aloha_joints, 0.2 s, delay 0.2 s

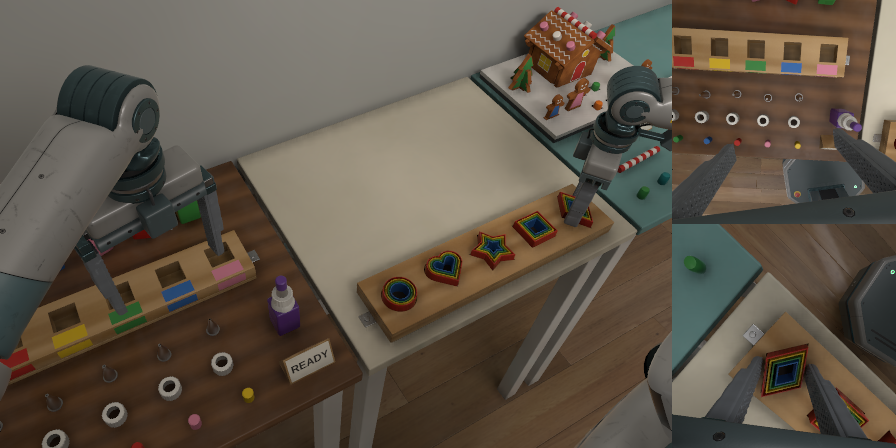R joints 102 91 -99 126 -88 93 12, 390 -504 44, 0 0 -100, -39 92 0, 58. L joints 115 36 -92 95 112 -101 60, 594 194 253, 0 0 -100, 0 -100 0, 128. Torso joints 570. Base. Camera 147 314 865, 47 -42 -78, -65 -76 2
[2.013, 0.631, -1.614, 1.655, 1.947, -1.755, 1.052, 1.00, 1.784, 1.595, -1.720, 2.204, -1.538, 1.624, 0.210, 0.45, 0.570, 0.000, 0.000, 0.000]

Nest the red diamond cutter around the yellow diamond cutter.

[2.013, 0.631, -1.614, 1.655, 1.947, -1.755, 1.052, 1.00, 1.801, 1.593, -1.696, 2.203, -1.513, 1.658, 0.214, 0.45, 0.570, 0.000, 0.000, 0.000]
